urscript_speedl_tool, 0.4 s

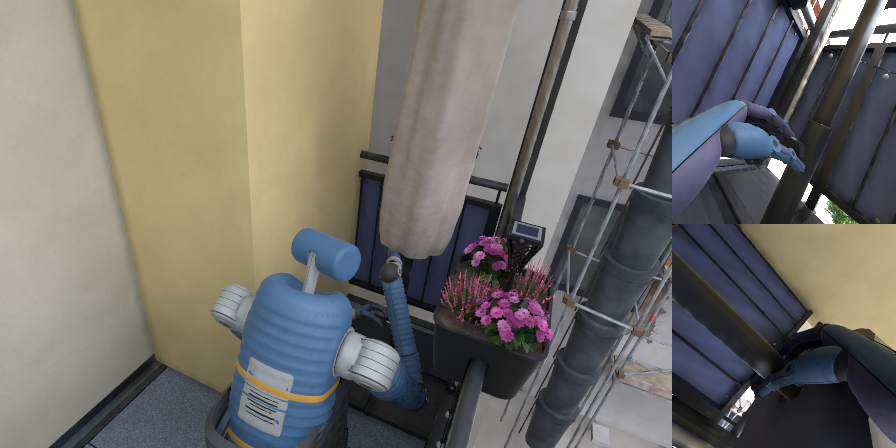R 402 1094 1606, 83 -2 56, -56 4 83, 42, tips 23 10 146, 26 67 142, 6 67 142, -10 68 137. L 326 1563 1637, 79 9 -60, -58 43 -69, 35, tips 12 -18 145, 24 -68 142, 6 -70 142, -10 -64 137. Camera 1863, 3 52 85, 100 -6 0

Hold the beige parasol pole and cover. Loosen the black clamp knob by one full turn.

speedl(in_tool([0.000, 0.000, 0.000, 0.00, 0.00, 0.00]), a=5) # right
rq_move(195) # right
set_thumb([0.000, 0.000, 0.000]) # right
set_index([0.000, 0.000, 0.000]) # right
set_middle([0.000, 0.000, 0.000]) # right
set_ring([0.000, 0.000, 0.000]) # right
speedl(in_tool([0.001, -0.001, 0.002, -0.01, 0.32, -1.48]), a=5) # left
rq_move(210) # left
set_thumb([0.003, -0.001, -0.001]) # left
set_index([0.000, 0.000, 0.000]) # left
set_middle([0.000, 0.000, 0.000]) # left
set_ring([0.000, 0.000, 0.000]) # left
